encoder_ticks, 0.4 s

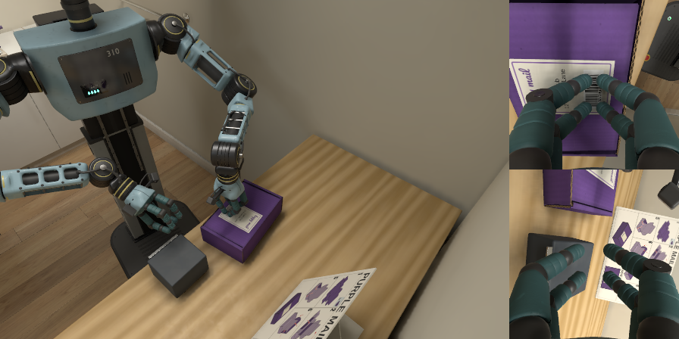R joints 67 46 -103 121 3 -48 79, 488 -37 148, 70 43 -57, 49 30 82, 19, tips 18 -18 131, 19 18 131, -19 18 131, -19 -18 131. L joints 50 29 -61 86 55 -93 66, 502 144 86, 1 0 -100, -94 -33 -1, 4, tips 19 10 131, 19 -10 131, -19 -10 131, -19 10 131. Torso joints 768. Base. Camera 1038 -173 865, -56 43 -70, 61 79 0
2812,2569,880,3425,2088,1498,2950,19,18,-18,131,19,18,131,-19,18,131,-19,-18,131,2616,2380,1357,3023,2671,990,2797,4,19,10,131,19,-10,131,-19,-10,131,-19,10,131,768,0,0,2048

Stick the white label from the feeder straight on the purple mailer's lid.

2812,2569,880,3426,2088,1497,2950,20,18,-19,132,19,18,132,-19,18,131,-19,-19,131,2628,2389,1370,3049,2687,959,2805,29,19,23,131,19,-26,131,-19,-26,131,-19,23,131,768,0,0,2048
